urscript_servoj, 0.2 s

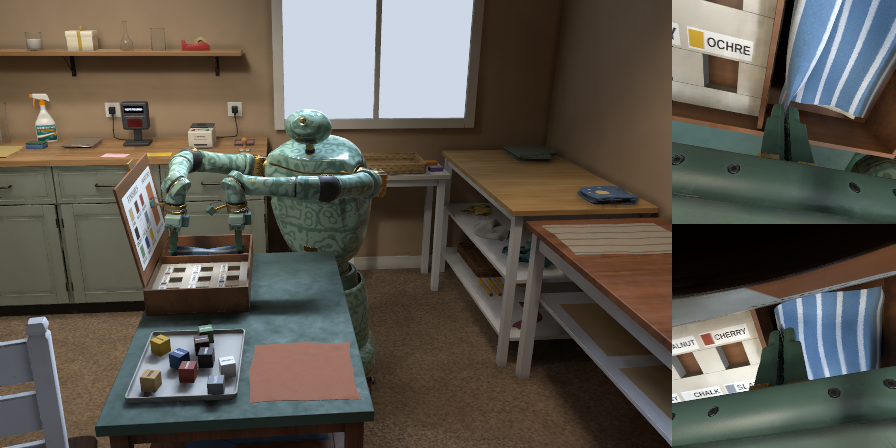R joints 128 27 -113 66 -108 103 -117, 681 -240 100, 6 -10 -99, -87 -50 0, 3. L joints 119 -3 -92 65 138 -113 44, 578 -56 99, -1 1 -100, -87 -50 0, 3. Torso joints 143. Base. Camera 2140 999 834, -86 -39 -33, -41 91 1
servoj([2.2349, 0.4729, -1.9637, 1.1464, -1.8822, 1.7965, -2.0412]) # right
rq_move(248) # right
servoj([2.0851, -0.0468, -1.6127, 1.1348, 2.4039, -1.9687, 0.7732]) # left
rq_move(248) # left
set_torso([0.143])
set_base([0.000, 0.000, 0.0000])

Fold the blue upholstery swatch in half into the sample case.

servoj([2.2268, 0.5011, -1.9608, 1.1987, -1.8949, 1.7705, -2.0016]) # right
rq_move(241) # right
servoj([2.0748, -0.0476, -1.6186, 1.1592, 2.3841, -1.9463, 0.7942]) # left
rq_move(243) # left
set_base([0.000, 0.000, -0.0002])
